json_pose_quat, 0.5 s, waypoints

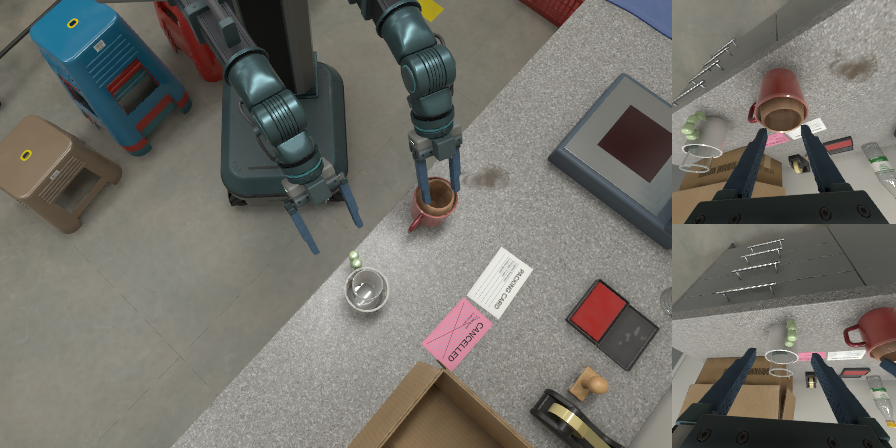R 670 184 138, 55 32 -77, -50 87 0, 80. L 593 381 124, 51 20 -83, -36 93 0, 49. Camera 883 182 947, -27 0 -96, 4 100 -1
{"right": {"position": [0.670, 0.184, 0.138], "rotation": [0.325, -0.241, 0.910, 0.087], "gripper": 0.080}, "left": {"position": [0.593, 0.381, 0.124], "rotation": [0.282, -0.174, 0.942, 0.054], "gripper": 0.049}}

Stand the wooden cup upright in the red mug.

{"right": {"position": [0.669, 0.183, 0.139]}, "left": {"position": [0.593, 0.381, 0.110], "rotation": [0.230, -0.177, 0.956, 0.045]}}
